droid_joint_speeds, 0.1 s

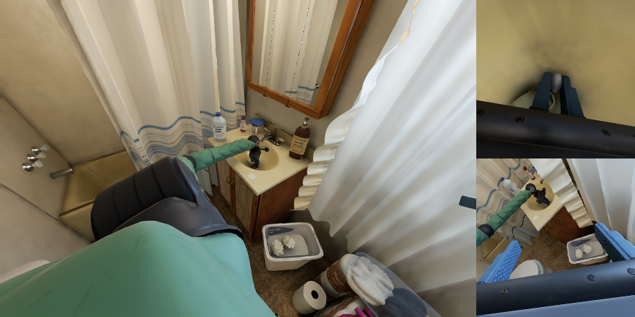R joints 43 35 -26 132 -98 78 19, 614 -52 1211, 22 82 -53, 83 -44 -33, 110. L joints 12 53 -12 74 -114 75 -60, 690 714 666, 14 -18 -97, -79 -62 0, 15. Torso joints 726. Camera 101 72 1494, 41 63 -66, 84 -54 0

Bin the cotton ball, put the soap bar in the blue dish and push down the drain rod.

[0.00, 0.00, 0.00, 0.00, 0.00, 0.00, 0.00, 0.00, -0.21, 0.20, 0.20, 0.42, 0.14, 0.06, 0.47, 0.89, 0.001]
